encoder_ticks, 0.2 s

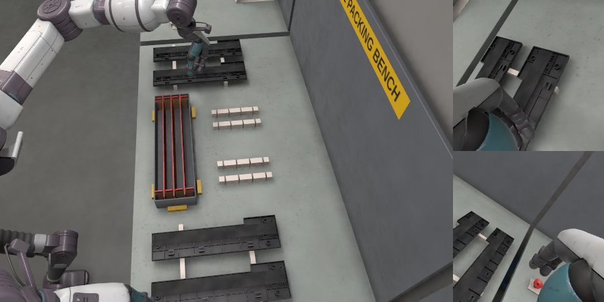R joints 152 76 -70 126 -88 98 -130, 559 -332 301, 0 0 -100, 100 0 0, 119, tips 21 -14 152, 30 130 154, 6 130 155. L joints 148 68 -98 88 86 -99 76, 743 518 126, -23 -37 -90, -48 -76 44, 37, tips 21 -29 153, 30 -87 155, 5 -87 155. Torso joints 256. Base. Camera 749 -494 1048, 6 57 -82, 99 -11 0
3772,2908,1256,3486,1048,3166,573,119,21,-14,152,30,130,154,6,130,155,3733,2821,933,3054,3031,920,2918,37,21,-29,153,30,-87,155,5,-87,155,256,0,0,2048

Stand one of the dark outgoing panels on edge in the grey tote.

3771,2908,1255,3486,1048,3165,574,119,21,-14,152,30,130,154,6,130,155,3717,2817,942,2970,3052,906,2935,37,22,-29,153,29,-87,155,5,-87,155,256,0,0,2048
